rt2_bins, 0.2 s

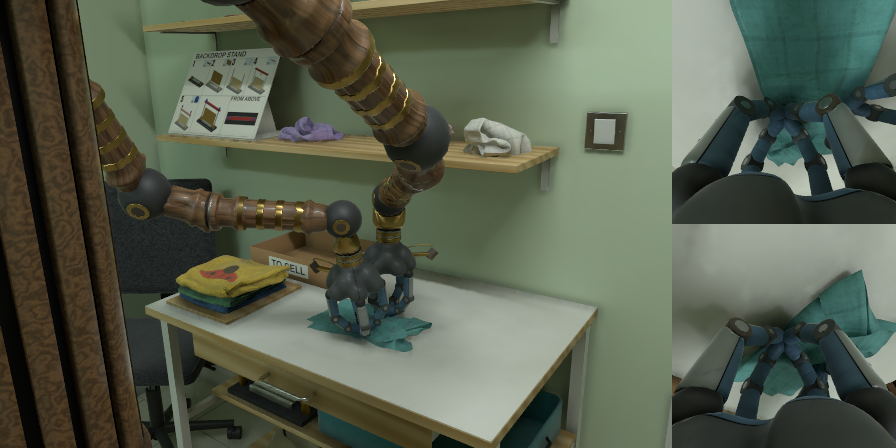R 727 -21 17, -6 0 -100, -100 0 6, 4, tips 0 -13 172, 10 0 170, 0 11 171, -10 -1 170. L 622 -22 16, 21 -1 -98, 69 71 14, 5, tips 0 13 173, 11 1 172, -1 -12 172, -10 0 171. Base. Camera -357 -725 617, 76 59 -28, 61 -79 -4

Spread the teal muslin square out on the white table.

0 128 128 126 128 128 128 255 128 126 130 130 128 131 128 131 131 125 128 131 129 128 127 128 128 128 255 128 130 130 130 128 130 128 126 130 125 128 131 128 128 128
